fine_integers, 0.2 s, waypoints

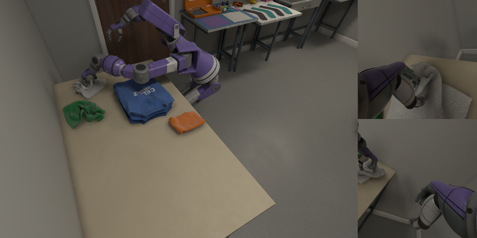R 527 -243 968, 26 1 -97, 97 0 26, 46, tips 15 17 124, 21 77 126, 4 78 126, -13 78 122. L 730 84 828, 2 0 -100, -96 28 -2, 34, tips 15 -23 124, 21 -72 125, 3 -72 125, -13 -73 122. Base. Camera 461 1342 1697, -19 -66 -73, -97 26 2
52711,-24316,96783,20780,20887,2856,4594,1457,1656,12422,2148,7738,12559,355,7762,12552,-1287,7757,12188,72975,8389,82824,-18797,24958,-268,3399,1515,-2306,12384,2104,-7167,12531,348,-7243,12543,-1280,-7340,12191,0,0,0

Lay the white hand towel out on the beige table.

52710,-24312,96778,20779,20884,2855,4604,1464,1631,12422,2145,7755,12559,358,7771,12550,-1284,7775,12190,71607,7038,82731,-19913,24076,-230,3351,1527,-2294,12386,2109,-7217,12533,350,-7136,12543,-1221,-7205,12186,-15,15,1
